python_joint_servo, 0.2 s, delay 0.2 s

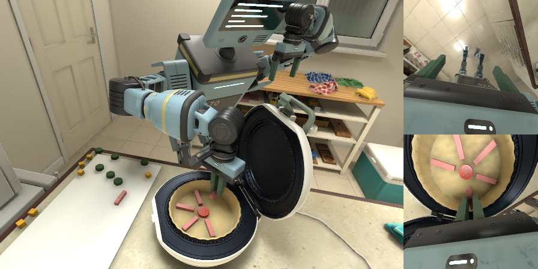R joints -42 131 75 85 -78 91 109, 566 -337 106, 1 0 -100, -96 -27 -1, 11. L joints 157 29 -82 105 132 -105 84, 351 101 311, 0 0 -100, 0 -100 0, 110. Torso joints 394. Base. Camera 896 -635 571, -69 48 -55, 53 84 7
right.servo_j([-0.737, 2.283, 1.309, 1.482, -1.354, 1.590, 1.895])
right.gripper.move(0.011)
left.servo_j([2.739, 0.510, -1.427, 1.837, 2.295, -1.830, 1.470])
left.gripper.move(0.110)
torso.move(0.394)
base.move(0.000, 0.000, 0.000)

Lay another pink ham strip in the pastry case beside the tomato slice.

right.servo_j([-0.777, 2.274, 1.271, 1.506, -1.377, 1.517, 1.903])
right.gripper.move(0.008)
